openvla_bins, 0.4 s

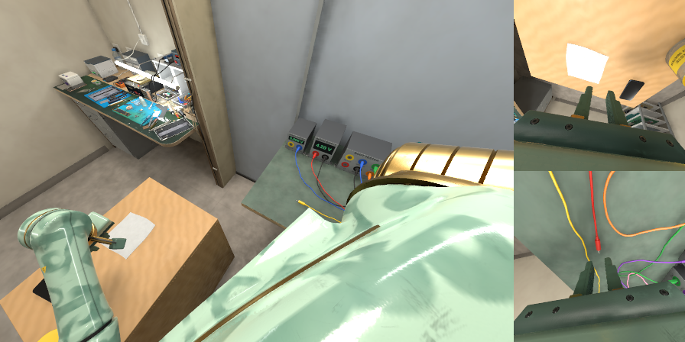R 505 205 577, 34 72 61, 49 -69 54, 21. L -458 205 497, -37 44 81, -36 74 -57, 26. Base. Head -40 52. Camera 661, 0 -62 -78

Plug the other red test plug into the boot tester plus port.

128 144 147 128 139 140 48 128 128 128 128 128 128 60 128 128 128 128 128
